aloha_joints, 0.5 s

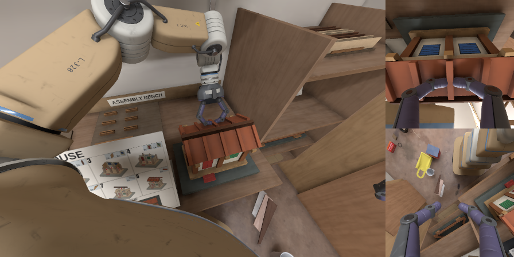R joints 145 45 -112 126 -84 41 76, 293 -297 287, -1 0 -100, 1 100 0, 34, tips 0 -25 146, 0 25 147. L joints 111 3 -125 57 -67 65 -82, 410 97 190, -39 -32 -86, 65 -76 0, 7, tips 0 13 129, 0 -10 130. Torso joints 536. Base. Head 25 50. Camera 89 31 551, 58 27 -77, 42 -91 0
[1.941, 0.051, -2.186, 1.003, -1.166, 1.142, -1.431, 0.06, 0.000, 0.013, 0.129, 0.000, -0.010, 0.130, 2.528, 0.784, -1.949, 2.199, -1.461, 0.711, 1.332, 0.27, 0.000, -0.025, 0.146, 0.000, 0.025, 0.147, 0.536, 0.000, 0.000, 0.000, 0.435, 0.873]

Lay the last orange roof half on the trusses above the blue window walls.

[1.977, 0.047, -2.196, 1.007, -1.177, 1.175, -1.428, 0.16, 0.000, 0.021, 0.129, 0.000, -0.018, 0.130, 2.528, 0.784, -1.949, 2.199, -1.462, 0.711, 1.333, 0.27, 0.000, -0.026, 0.146, 0.000, 0.025, 0.147, 0.536, 0.000, 0.000, 0.000, 0.433, 0.873]
